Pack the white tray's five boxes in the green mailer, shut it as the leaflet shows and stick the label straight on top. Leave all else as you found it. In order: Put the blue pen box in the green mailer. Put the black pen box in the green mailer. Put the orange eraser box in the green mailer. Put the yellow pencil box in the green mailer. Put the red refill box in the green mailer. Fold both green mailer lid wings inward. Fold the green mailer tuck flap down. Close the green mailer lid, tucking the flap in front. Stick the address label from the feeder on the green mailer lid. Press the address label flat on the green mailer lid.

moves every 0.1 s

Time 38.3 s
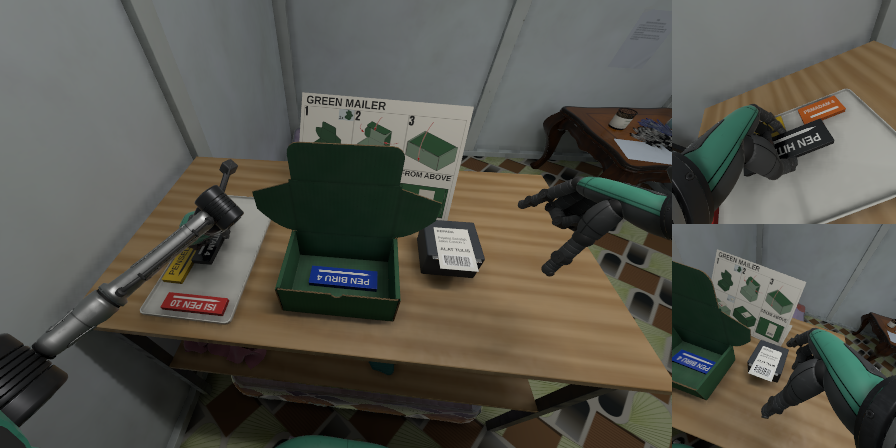C546 R572578319459590513513492599071t515488623i516606624m506543574r490540566l479539560e615573215 L424626364504593536599500488023t515478624i515423625m507456565r491459557l478459552e405585271 E507541

L500469492500513500500m500499498r499499499
L501469483500516500500
L504472474500518500500e467480479
L509479469500518500500m500499499r500499499e467477476
L514485467499518500500
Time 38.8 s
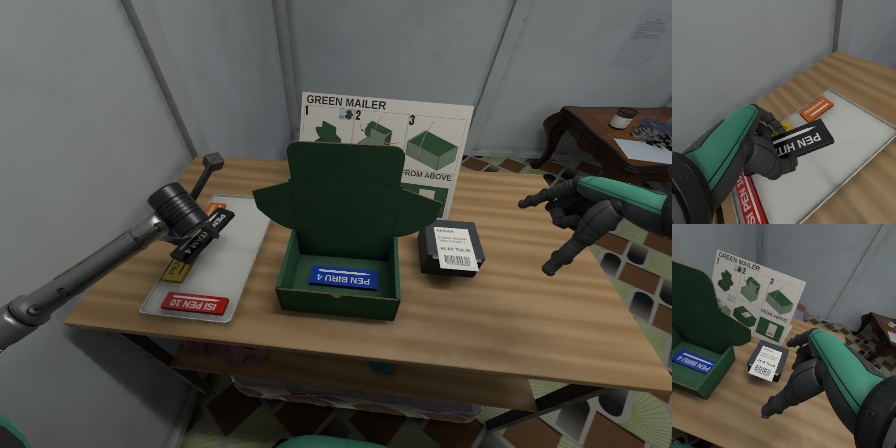C546 R572577319459590513513492599071t515488623i516606624m506543574r490540566l479539560e615573215 L428612352514593533591500459024t515478624i515423625m507455563r490458556l478458551e390576262 E507541

L521490467499519500500
L527493470500519499500
L531494476500518499500
L534496480499518500500
L537497485499519500500
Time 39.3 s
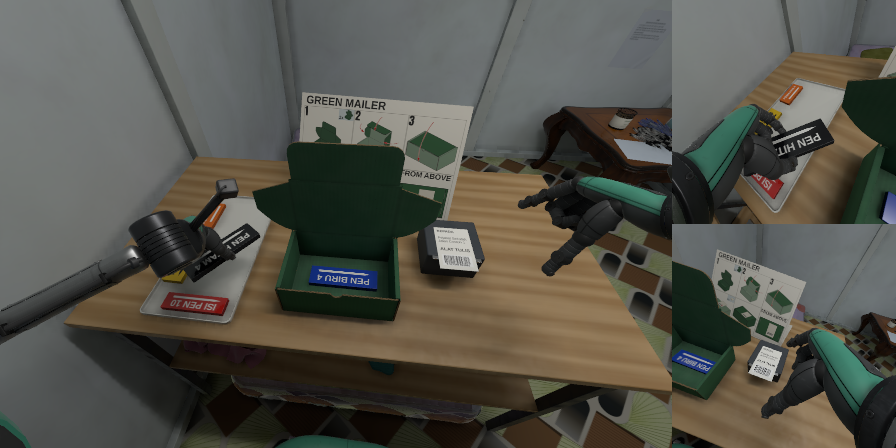C546 R572577319459590513513492599071t515488623i516606624m506543574r490540566l479539560e615573215 L442608339524593527574500433024t515478624i515423625m507455562r490458556l478458551e383569255 E507541

L539496489500519499500
L540496493500518499500e507508508
L540497495500518500500
L540498498500518500500
L540498500500519499500
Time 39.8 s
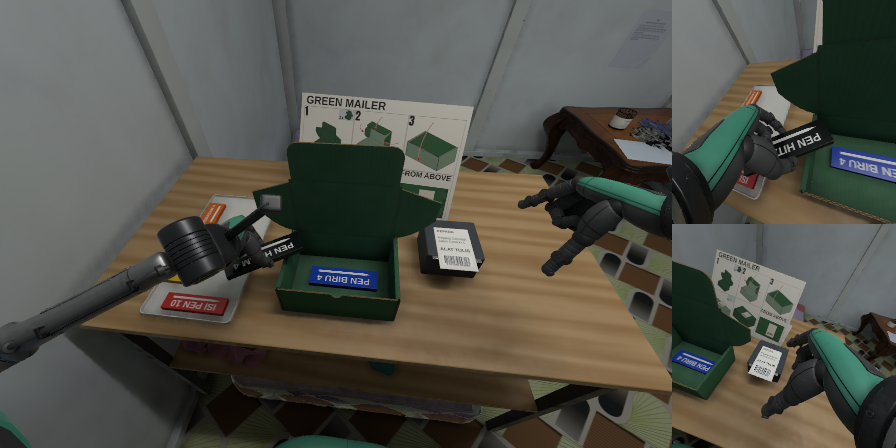C546 R572578319459590513513492599071t515488623i516606624m506543574r490540566l479539560e615573215 L466607334532594515544500410024t515478624i515423625m507455562r490458556l478458551e388575259 E507541

L541498501500519499500
L541499502500518500500
L541499504500518500500
L540499505500518499500
L540500506501518499500e519506520
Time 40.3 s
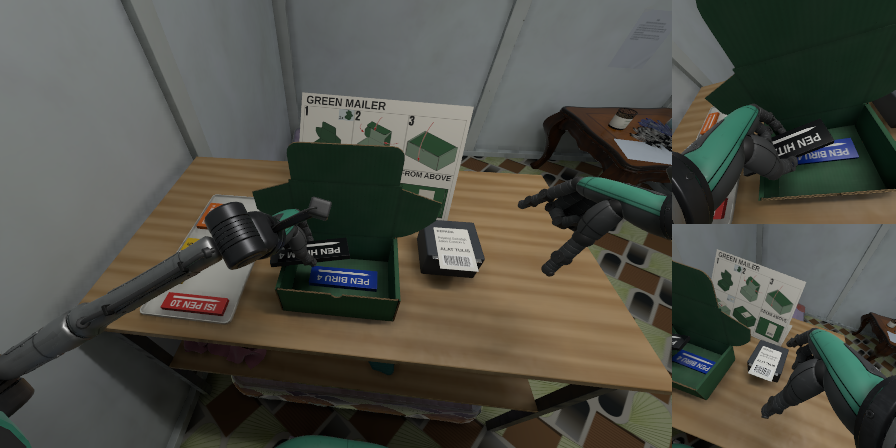C546 R572578319459590513513492599071t515488623i516606624m506543574r490540566l479539560e615573215 L488607336535594503511499401024t515478624i515423625m507455562r490458556l478458551e399582268 E507541

L539500507501518499500
L535500506500516499500
L528500505500512499500
L515501503500507500500t503479495r500499500
L504500501
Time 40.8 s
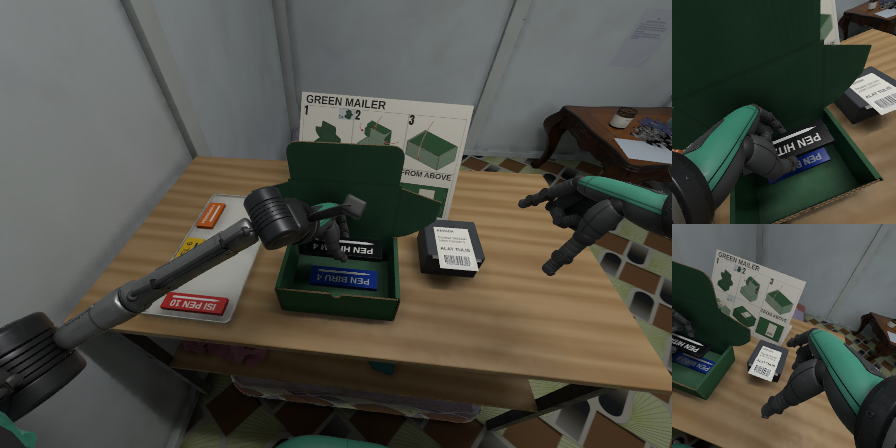C546 R572577319459590513513492599071t515488623i516606624m506543574r490540566l479539560e615573215 L502607338535594496489500401024t515478624i515423625m507455562r490458556l478458551e408583276 E507541

L500499500
hold
L500502500
L499513500
L498526500
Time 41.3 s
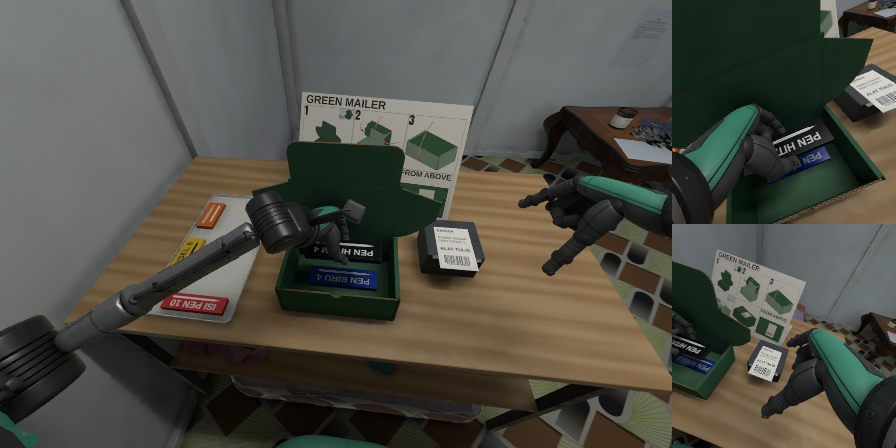C546 R572577319459590513513492599071t515488623i516606624m506543574r490540566l479539560e615573215 L502611338535593495489499401024t517478624i515423625m507455562r490457556l478458551e408584276 E507541

L498535500
L499537500
L500532500
L500525500
L500519500
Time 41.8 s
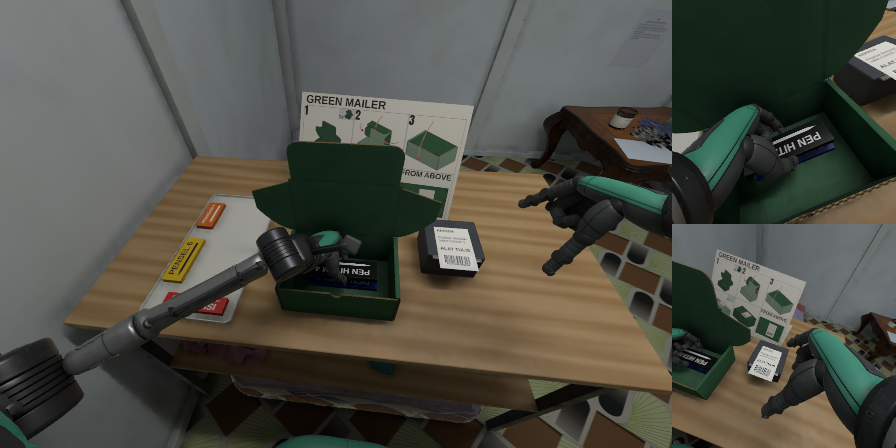C546 R572577319459590513513492599071t515488623i516606624m506543574r490540566l479539560e615573215 L502627338535593495489499401024t517478624i515423625m507455562r490457556l478458551e409588271 E507541

L500515499t500485497i501515498e500501497
L500508499t500495499i500505499
Lt500501500i500499500
Lt500501500i500499500
Lt500502500i500499500
Lt500502500i500498500
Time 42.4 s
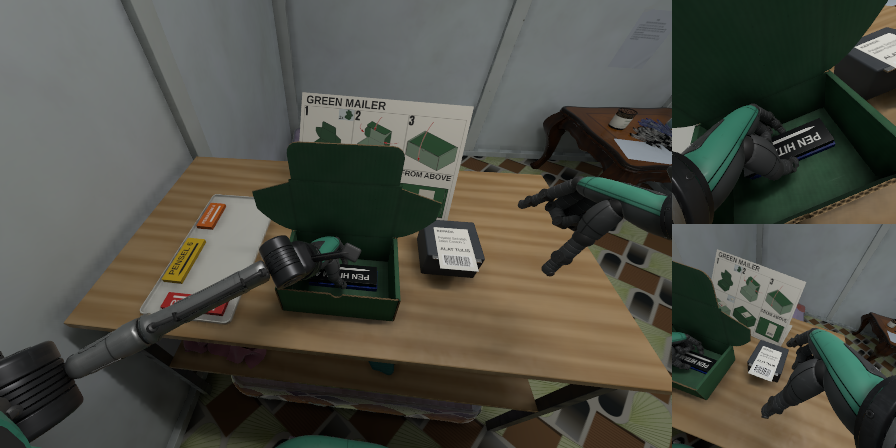C546 R572577319459590513513492599071t515488623i516606624m506543574r490540566l479539560e615573215 L502631338535593496489500401028t516480625i515421625m507455562r490457556l478458551e409588270 E507541

Lt500507500i500495500m500501502r500501501l500501501
Lt499508500m500502506r500500503l500501504
Lt499506500i500498500m500502507r500501504l500501503
Li500501500m500501507r500501503l501501506
Li500502500m500500506r500503504
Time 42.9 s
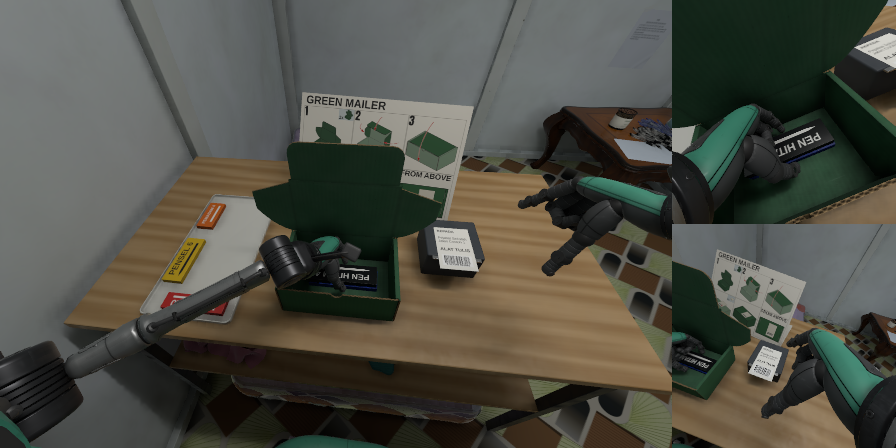C546 R572577319459590513513492599071t515488623i516606624m506543574r490540566l479539560e615573215 L502631338535593496489500401036t516488625i515417625m507457569r490458560l478460555e409588270 E507541

Lr500502504l501501504
Lr500502503
Lr500500502
Lm500500501r500500502
hold
hold
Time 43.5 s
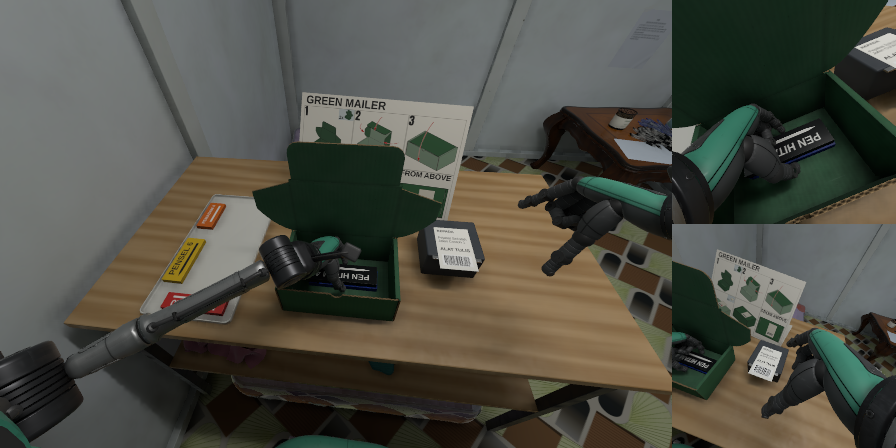C546 R572577319459590513513492599071t515488623i516606624m506543574r490540566l479539560e615573215 L502631338535593496489500401036t515488625i515418625m507457574r490460565l479461559e409588270 E507541

L500485500r500499501
L500471500
L500463500
L499462499500499500500t499501500i500499500
L496461498500496500500
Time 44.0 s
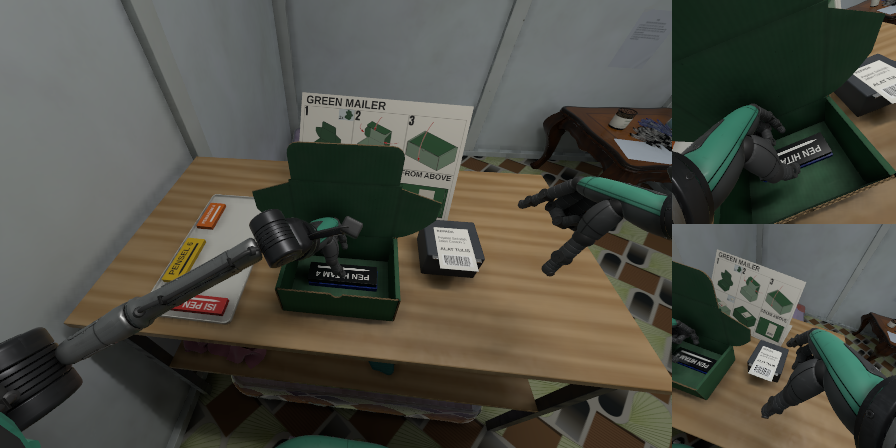C546 R572577319459590513513492599071t515488623i516606624m506543574r490540566l479539560e615573215 L501615338535593497490500400036t515488625i515418625m507457574r490460566l479461559e408586273 E507541

L490463496500492500500t500501500e495492506
L477470492500487500500e487491498
L464479491500484500500e479491489
L456489494499482500500e475490484
L453497500499481500500
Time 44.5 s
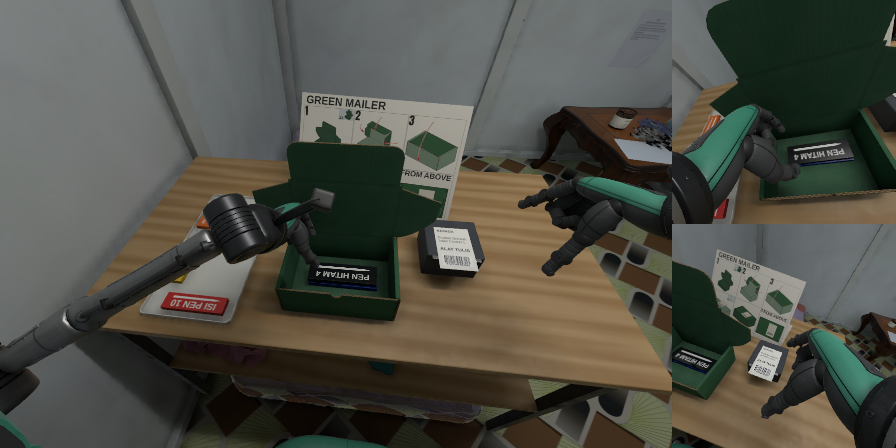C546 R572577319459590513513492599071t515488623i516606624m506543574r490540566l479539560e615573215 L485602335536593506518500402037t515489625i515417625m507457574r490460566l479461559e400581270 E507541

L453502507500481500500
L455506512500482501500
L456509517499482501500
L458510521499481500500
L460510523500481500500e495496497
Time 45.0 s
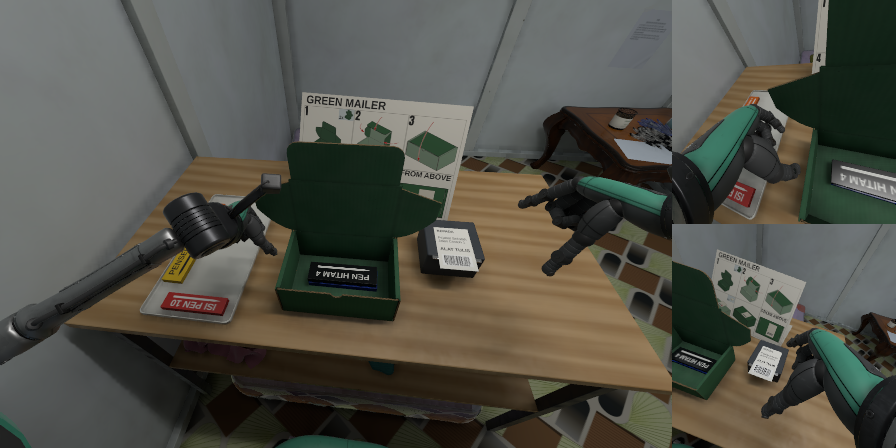C546 R572577319459590513513491599071t515488623i516606624m506543574r490540566l479539560e615573215 L463606343532593517547499412037t515489625i515417625m507457574r490460566l479461559e391577263 E507541

L462511525500481501500e499498501
L463511528500482501500
L465512529500482500500
L466512530500481501500
L467511531500481501500
